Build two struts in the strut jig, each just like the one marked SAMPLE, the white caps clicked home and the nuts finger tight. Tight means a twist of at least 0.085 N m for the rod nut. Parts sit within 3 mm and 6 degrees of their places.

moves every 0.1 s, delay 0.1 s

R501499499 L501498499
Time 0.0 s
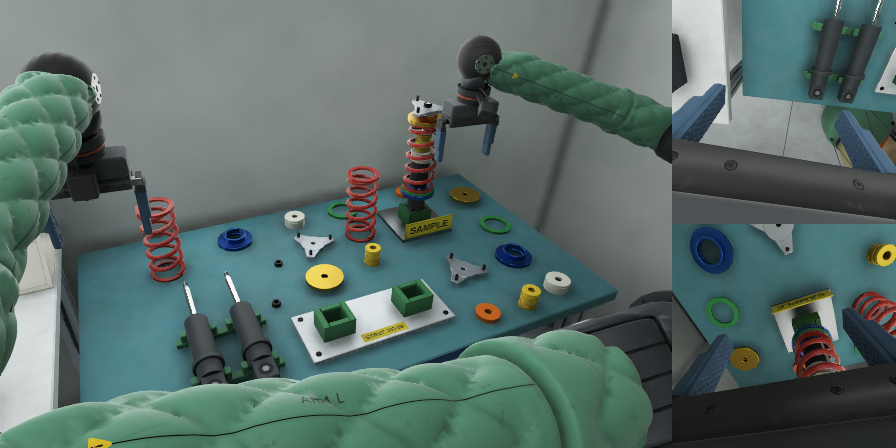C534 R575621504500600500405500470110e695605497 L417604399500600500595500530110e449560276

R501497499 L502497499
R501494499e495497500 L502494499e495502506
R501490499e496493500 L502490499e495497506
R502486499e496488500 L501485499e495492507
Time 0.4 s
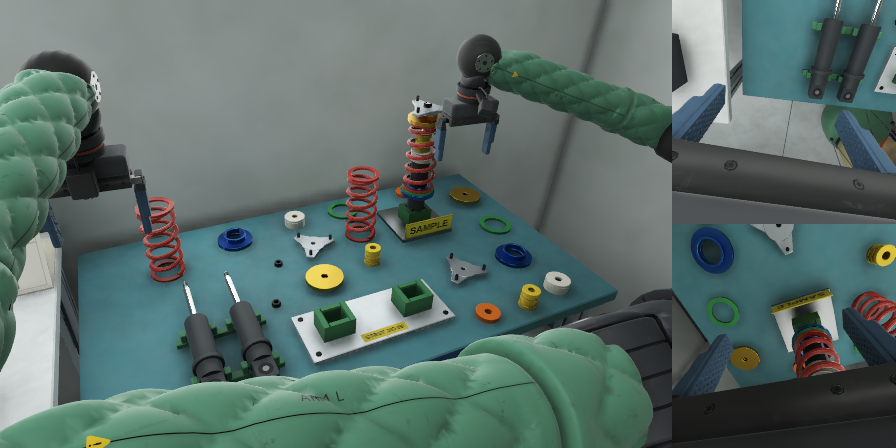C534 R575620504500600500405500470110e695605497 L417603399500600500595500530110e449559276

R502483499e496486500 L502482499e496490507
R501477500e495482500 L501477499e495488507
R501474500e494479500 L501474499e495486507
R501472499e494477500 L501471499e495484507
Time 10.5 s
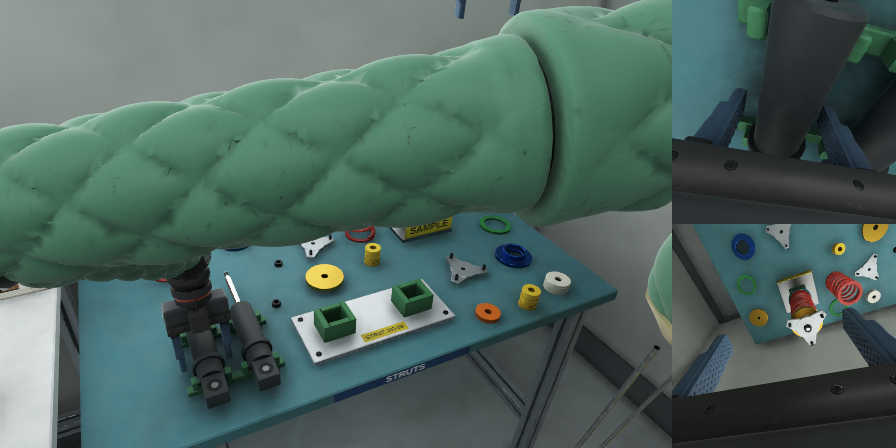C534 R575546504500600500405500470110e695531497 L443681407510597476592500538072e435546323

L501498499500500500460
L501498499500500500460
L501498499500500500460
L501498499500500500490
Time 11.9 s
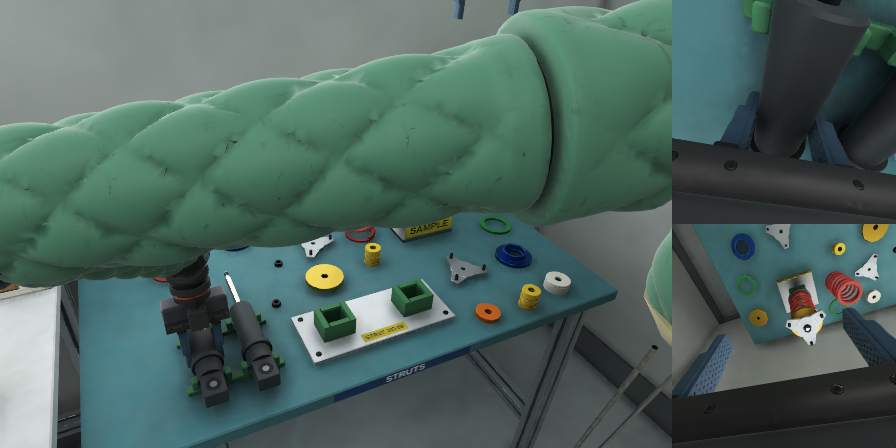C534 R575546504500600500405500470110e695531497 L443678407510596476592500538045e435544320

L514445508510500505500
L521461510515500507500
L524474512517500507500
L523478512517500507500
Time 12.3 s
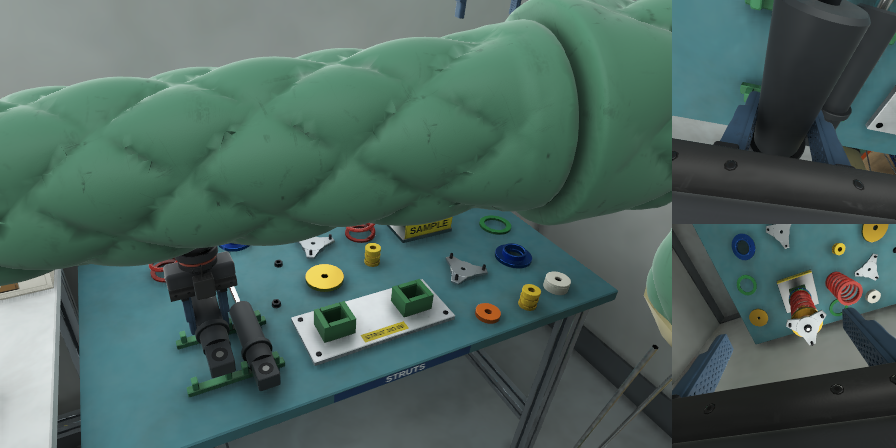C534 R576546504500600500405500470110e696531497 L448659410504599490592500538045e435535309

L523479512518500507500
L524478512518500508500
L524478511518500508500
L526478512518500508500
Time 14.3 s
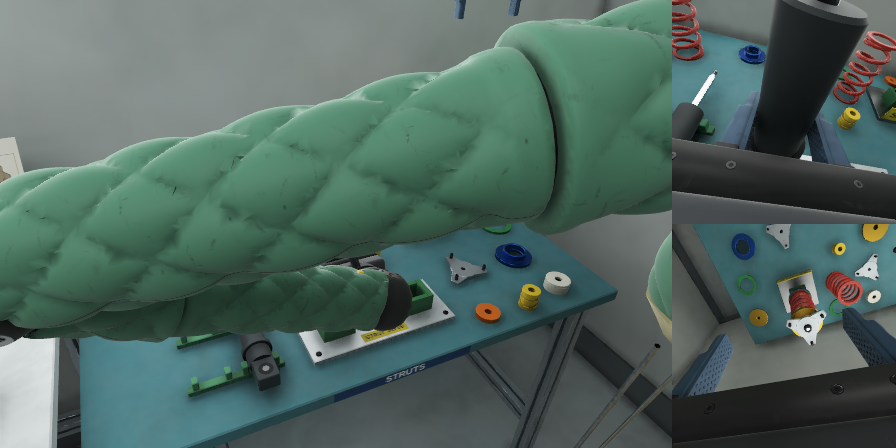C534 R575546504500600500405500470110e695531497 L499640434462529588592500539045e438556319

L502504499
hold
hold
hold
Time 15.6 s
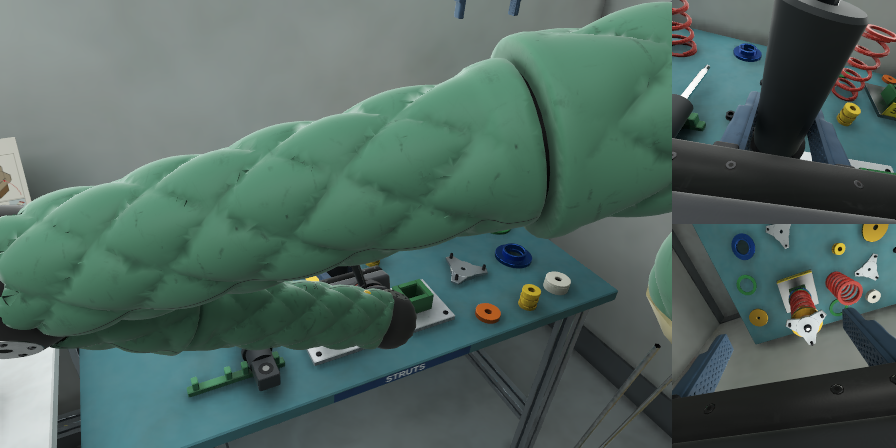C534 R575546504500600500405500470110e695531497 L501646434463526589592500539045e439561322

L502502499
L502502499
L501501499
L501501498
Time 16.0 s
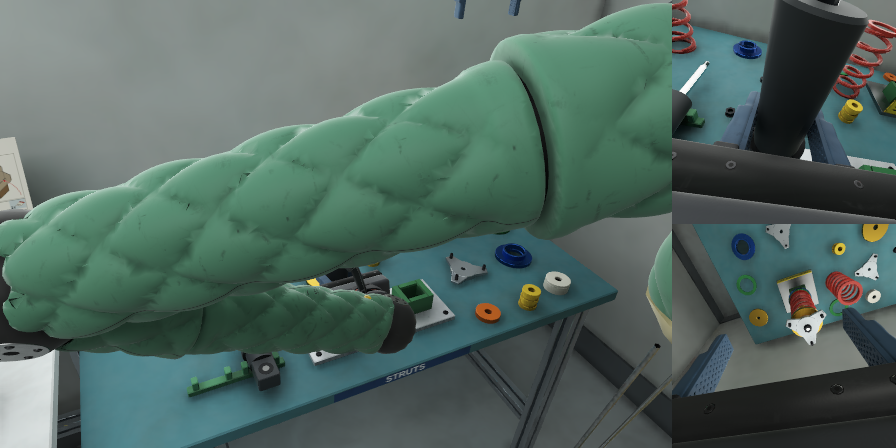C534 R575546504500600500405500470110e695531497 L501649434463526589592500539045e439562323

L501501499
L502502499
L502502499e502504509
L502501499
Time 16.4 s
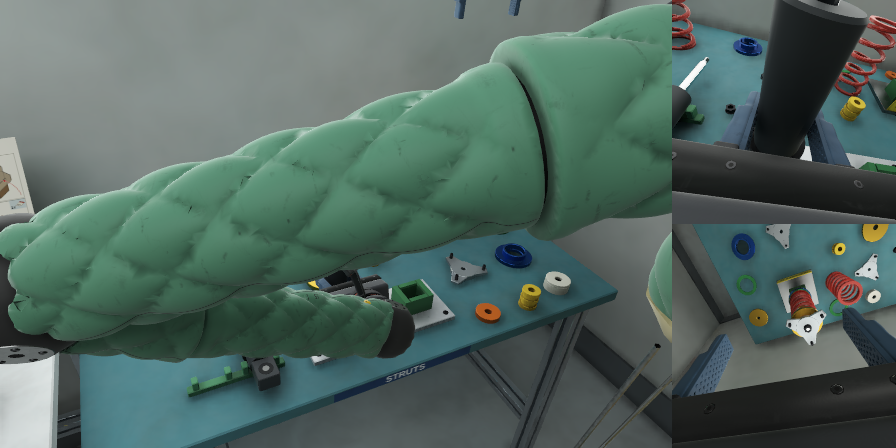C534 R575546504500600500405500470110e695531497 L501651434463526589592500539045e440564324

L501501499
L501502498
L501502498
L501501499
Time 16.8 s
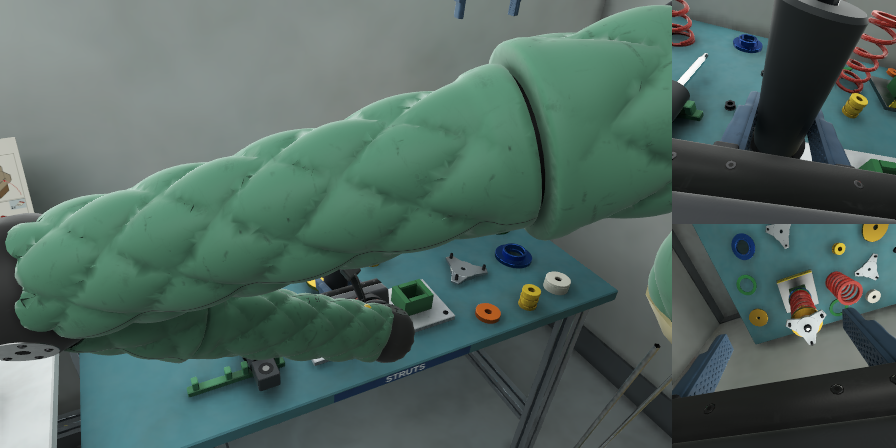C534 R575546504500600500405500470110e695531497 L501654434463526589592500539045e440565325

hold
hold
hold
L501496499
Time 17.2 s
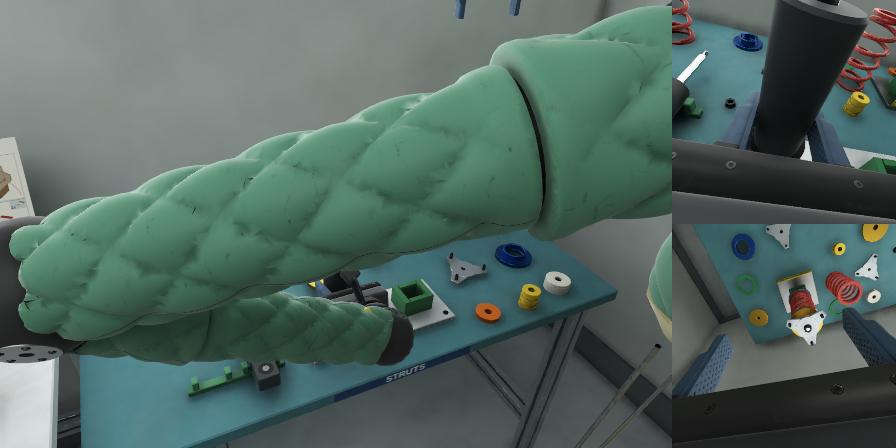C534 R575546504500600500405500470110e695531497 L501655434463526589592500539045e440565325

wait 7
L501496499500500500527
L501498499
hold
hold
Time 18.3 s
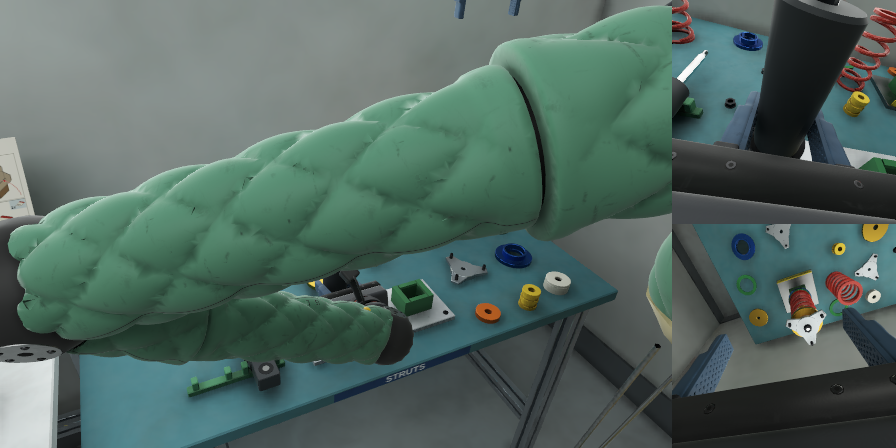C534 R575546504500600500405500470110e695531497 L501654434463526589592500539062e440565325

hold
hold
hold
hold
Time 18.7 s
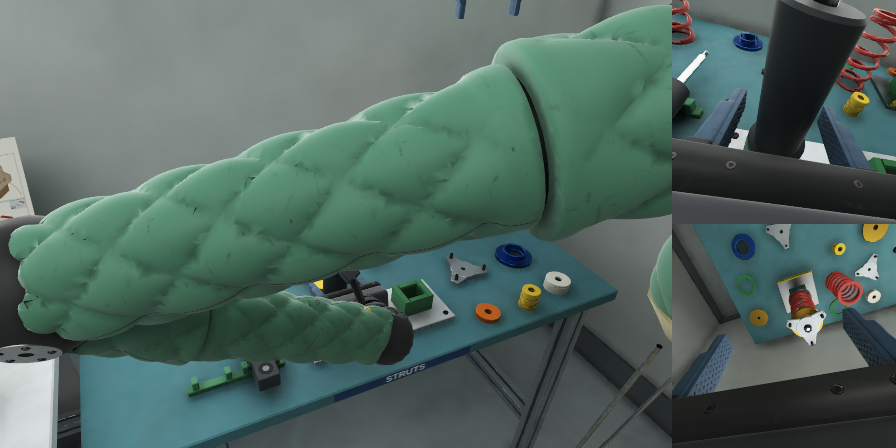C534 R575546504500600500405500470110e695531497 L501654434463526589592500539072e440565325

hold
hold
hold
hold
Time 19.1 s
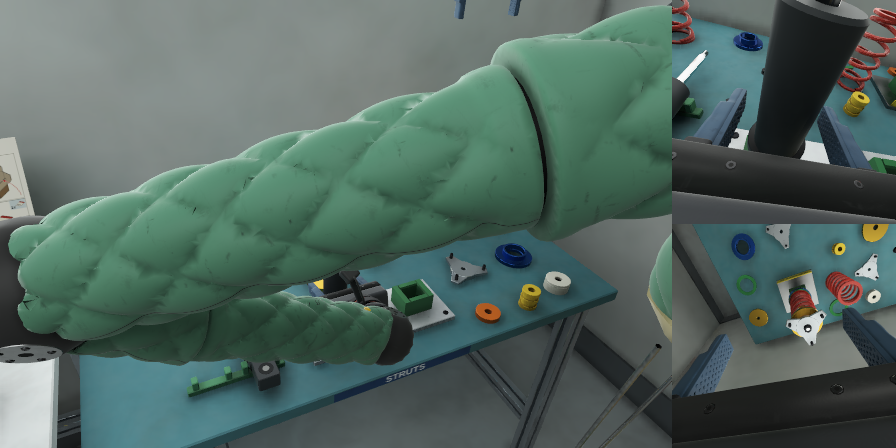C534 R575546504500600500405500470110e695531497 L501655434463526589592500539072e440565325

hold
L506496489500500501500
L511493476
L515490462498500500500
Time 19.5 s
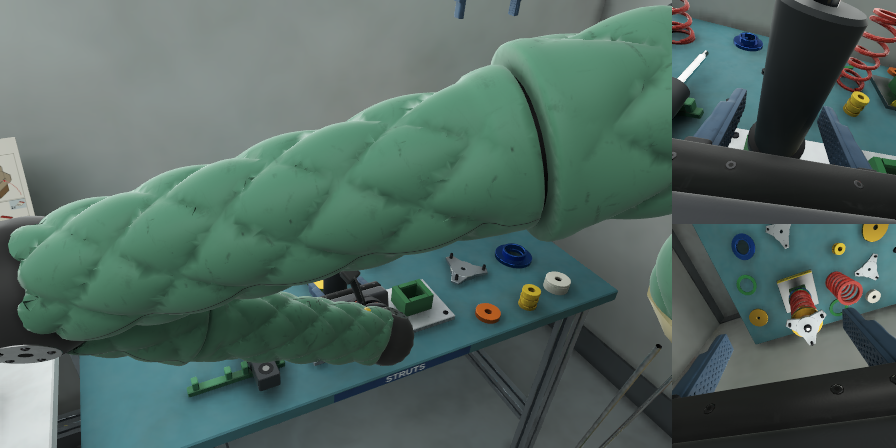C534 R575546504500600500405500470110e695531497 L502654433463526589592500539072e440565325

L514489455496500498500e497487480
L503492461491499496500
L491498474486500494500
L483502481482500492500
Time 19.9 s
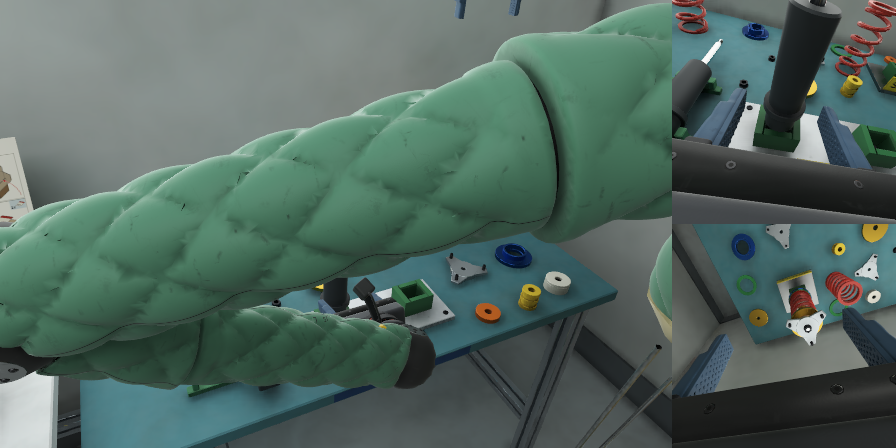C534 R575546504500600500405500470110e695531497 L506651416463533587592501539072e439559316

L481504484482500492500
L481504484482500492500
L481503485482500492500
L481502486481500492500
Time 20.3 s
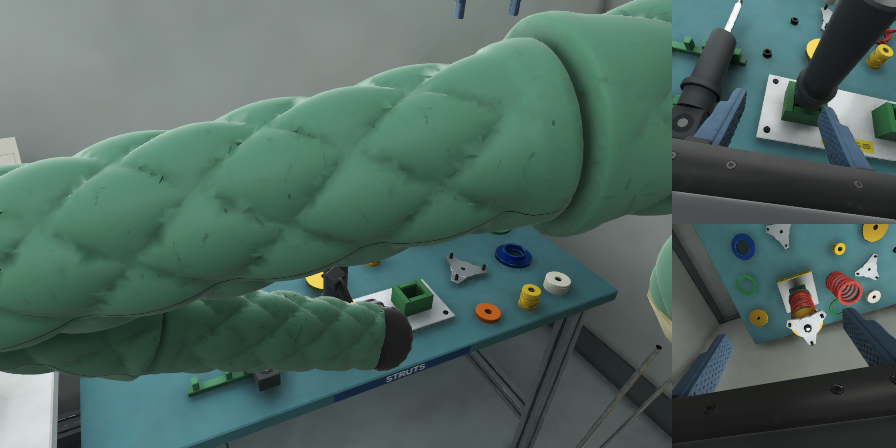C534 R575546504500600500405500470110e695531497 L498653409468557575592500539072e437546305

L481502488482500492500
L483502490482500492500
L483502493482500493500
L483502496482500493500
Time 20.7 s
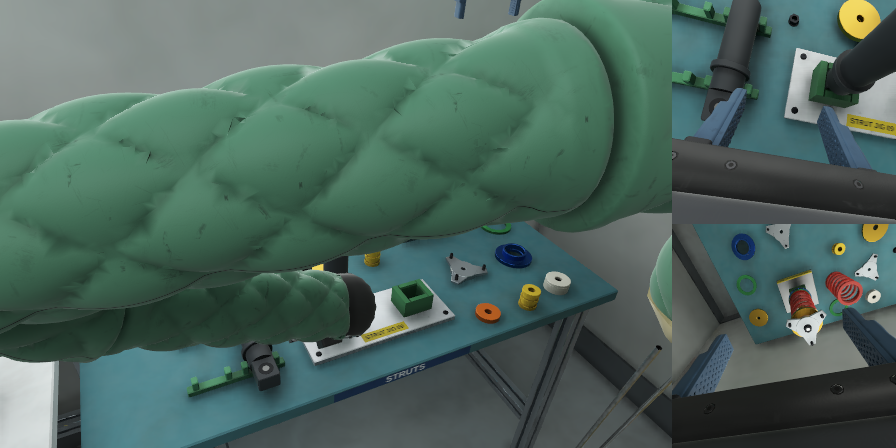C534 R575546504500600500405500470110e695531497 L489655404476578557592500539072e437535296

L482502497482500492500
L483500499482500492500
L484500501482499492500
L485500503481499492500
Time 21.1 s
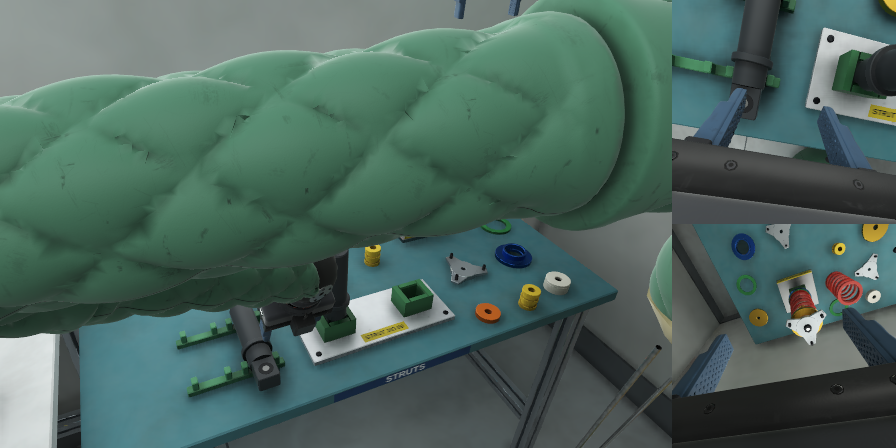C534 R575546504500600500405500470110e695531497 L481656404485592535592500539072e437532295

L485500506482500492500
L484500508482500492500
L484499510482500492500e495510533
L485499510481500492500
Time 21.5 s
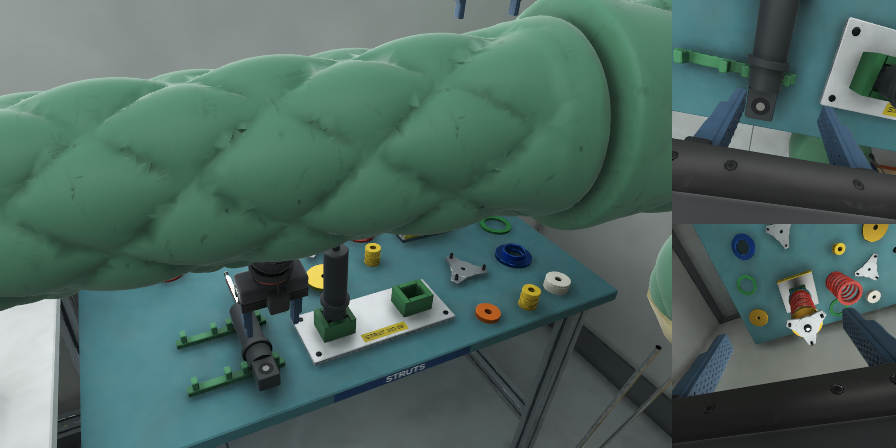C534 R575546504500600500405500470110e695531497 L474656406496599510592500539072e436534301

L485499511482500492500
L486505510483500493500
L487510510486500495500
L493517507491500497500
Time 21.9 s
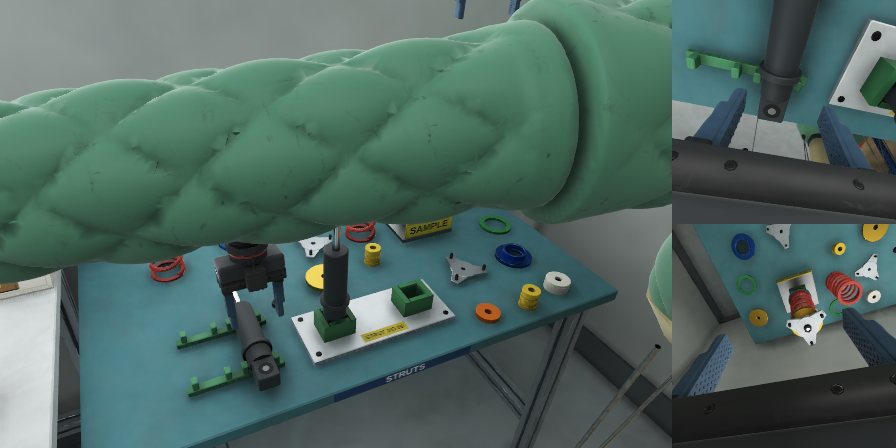C534 R575546504500600500405500470110e695531497 L467658411507599484592500539072e435538314

L497520504
L499513501499500500500
L500503500
hold
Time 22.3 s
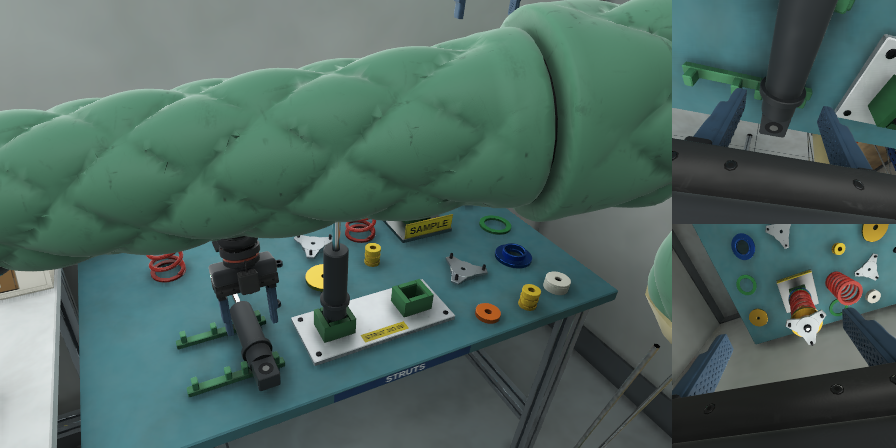C534 R575546504500600500405500470110e695531497 L465665414510597476592500539072e435543322

hold
L500506501
L500515502
L500526503
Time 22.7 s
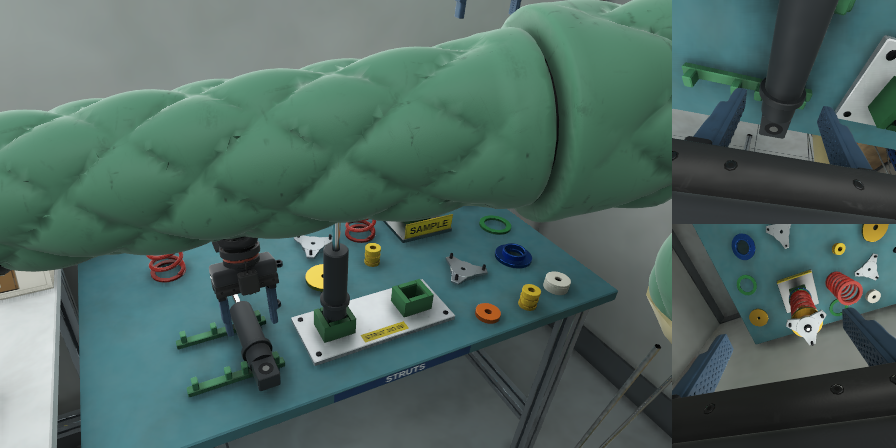C534 R576546504500600500405500470110e696531497 L465666414510597476592500539072e435543323

L499530504
L499526504
L500518502e502510517
L500510501
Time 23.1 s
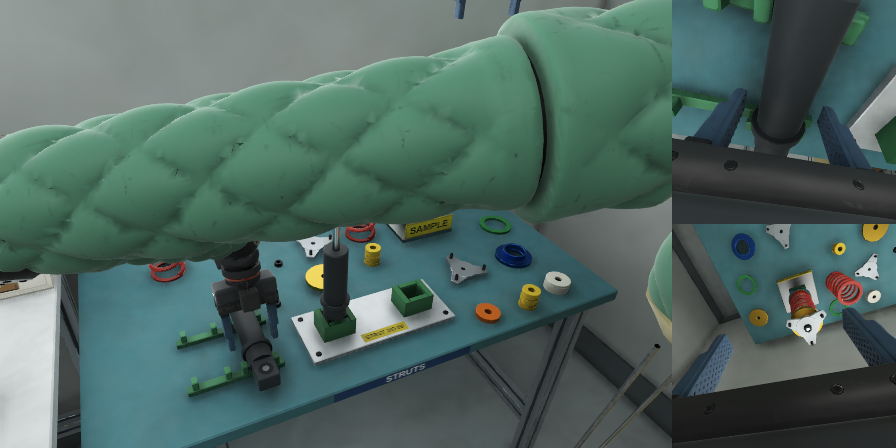C534 R575546504500600500405500470110e695531497 L464678416510596476592500539072e436549329

L501505501
L501501500
hold
hold
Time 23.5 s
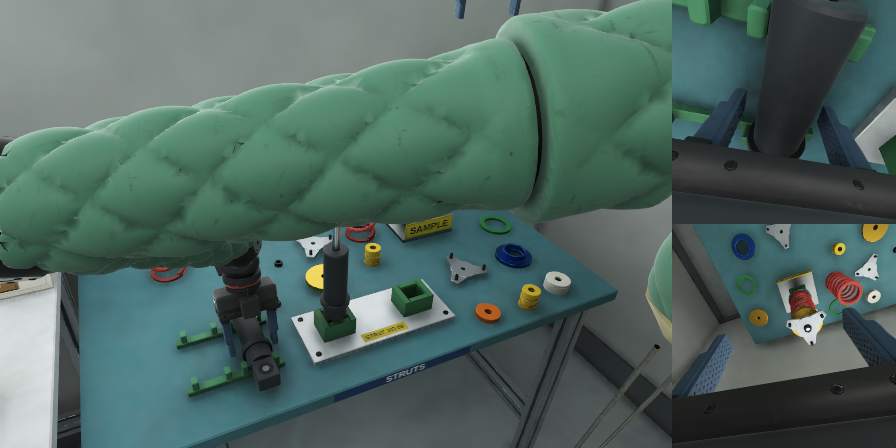C534 R575546504500600500405500470110e695531497 L464681416510597476592500539072e436550331

L501499499500500500460
L501499499500500500460
L501498500500500500460
L501497500500500500460
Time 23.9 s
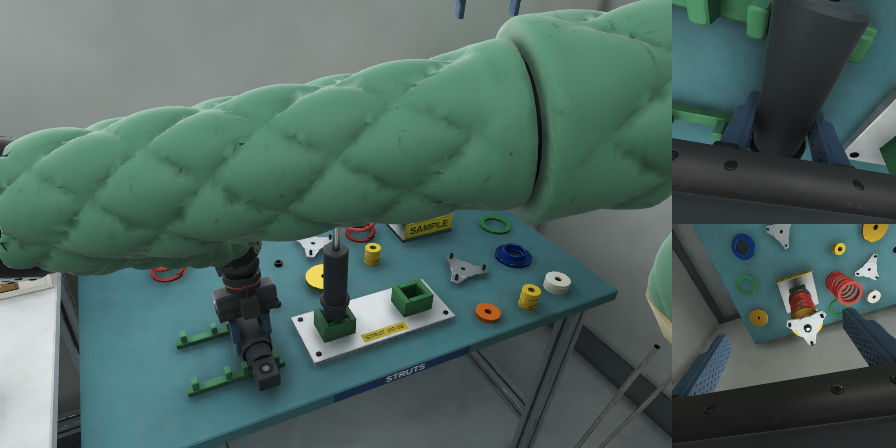C534 R575546504500600500405500470110e695531497 L464681416510597476592500539045e436550331

L501497500500500500490
L501497500500500500490
L501497500500500500490
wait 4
L501486500
L501472500
L501454504501500501500
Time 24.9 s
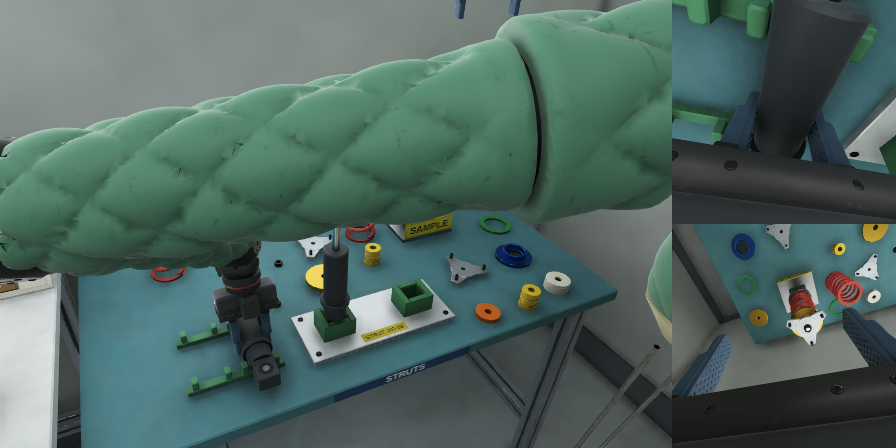C534 R575546504500600500405500470110e695531497 L464681416510596476592500539045e436550330

L504440510503500502500
L508442524507500503500
L511452537511500504500e499491510
L513463546513500505500
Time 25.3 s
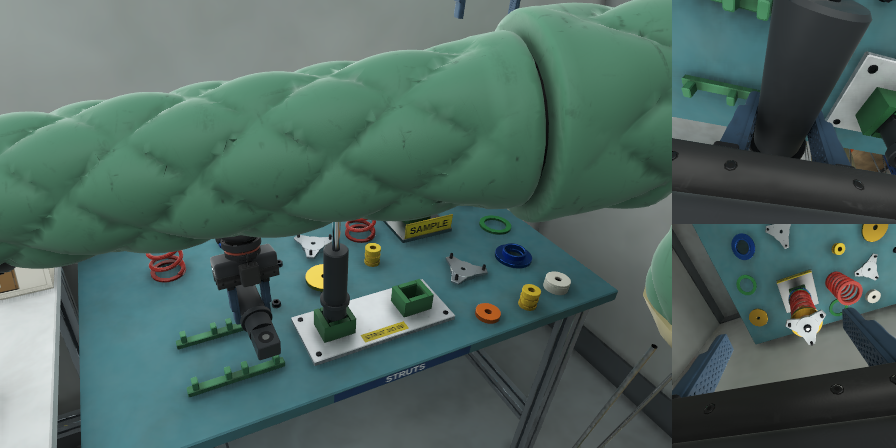C534 R575546504500600500405500470110e696531497 L465662421508598481592500539045e435543324

L513465551514500506500
L514466550514500506500
L514465549514500506500
L515464548514500507500
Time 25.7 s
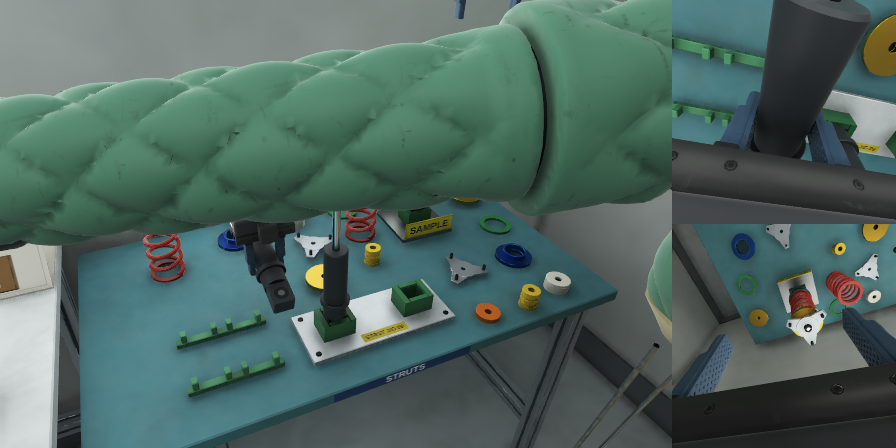C534 R575547504500600500405500470110e696531497 L470649441500600501592500539045e435542330

L515464549515500507500e502501529
L517465549515500507500e503502532
L519465548516500507500e503503529
L523468543517500507500e504506527
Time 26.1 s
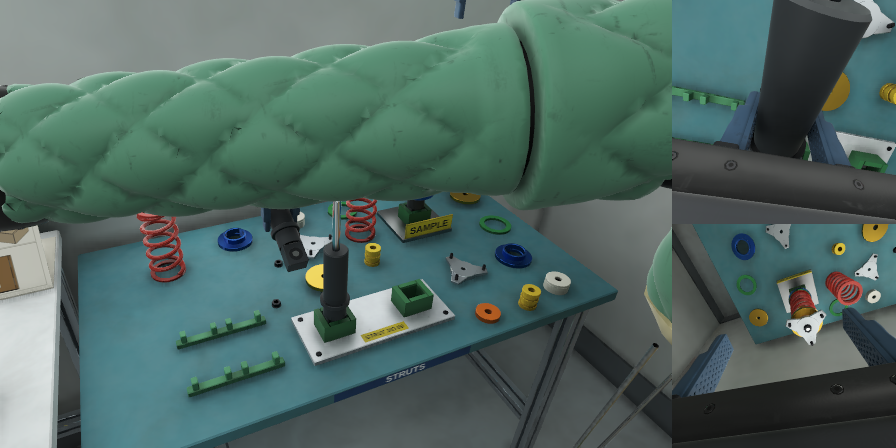C534 R575546504500600500405500470110e696531497 L476637462491597521592500539045e435542339

L526472535518500507500e505509524
L532476526518501508500e505511521
L535481517518501508500e505514517
L538487507518500508500e506518515
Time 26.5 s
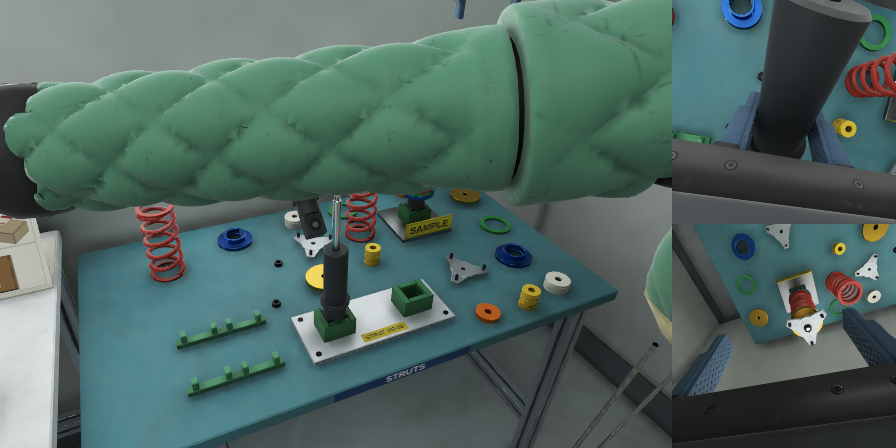C534 R575546504500600500405500470110e696531497 L486628478481587545592500539045e437545346

L541492498518500508500e507522513
L546498488518500508500e507524511
L548503480517500507500e509528510
L548507474516500507500e509531508
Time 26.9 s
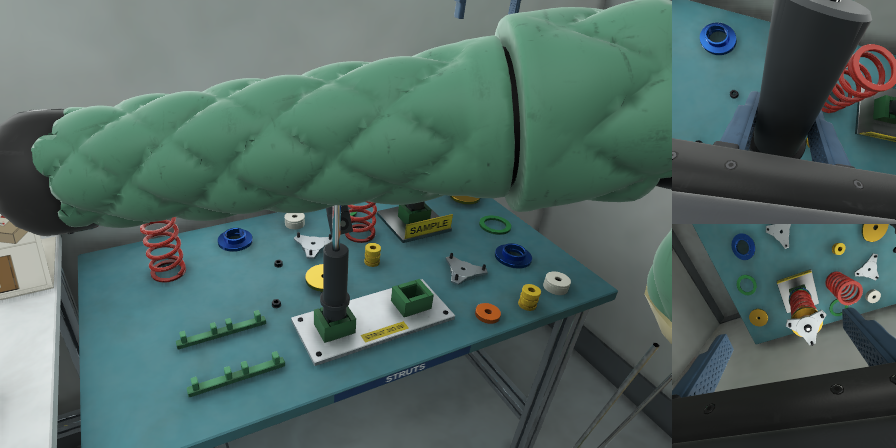C534 R575546504500600500405500470110e695531497 L502626478472570565592500539045e439552349

L547509470515501506500e512534507
L546510469514501506500e514536508
L546511469514500506500e515537510
L546511469514500506500e519540513
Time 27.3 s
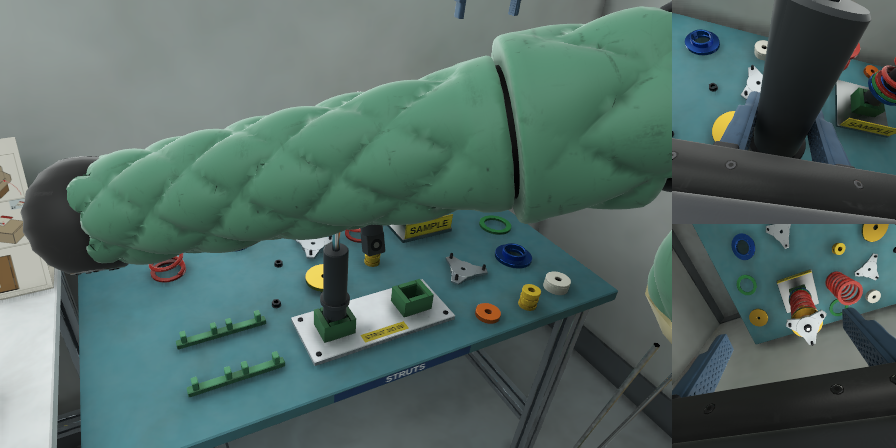C534 R575546504500600500405500470110e695531497 L520630467466551579592500539045e443566351

L545511469514500506500e520540513
L539513474512500506500e520538511
L531516479509500504500e519532509
L519516487505500502500e512521506
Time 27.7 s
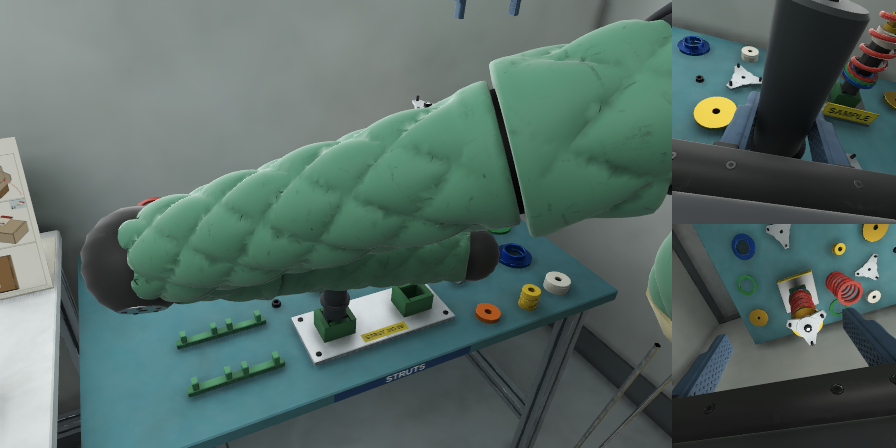C534 R575546504500600500405500470110e695531497 L538636455463531588592500539045e451582355

L507511495502500501500e506509504
hold
L501498499
hold
